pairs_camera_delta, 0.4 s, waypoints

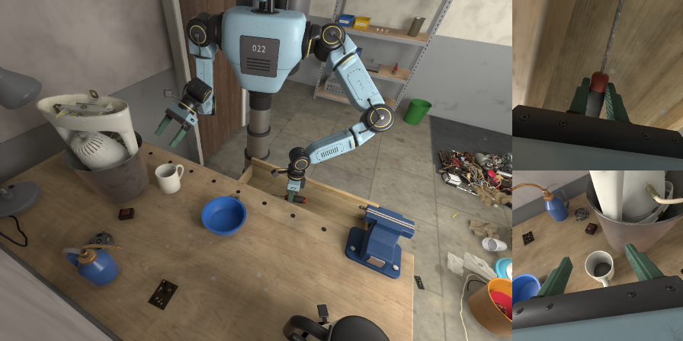R -322 -115 816, -57 82 0, -72 -51 47, 84. L 148 116 996, -7 77 63, 22 -61 76, 25. Camera 882, 5 -71 -70

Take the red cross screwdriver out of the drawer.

R: position x=+0 y=+0 z=+0 | L: position x=-5 y=-85 z=-80 rotation rx=+4.6 ry=-5.0 rz=-5.9 grip=-25
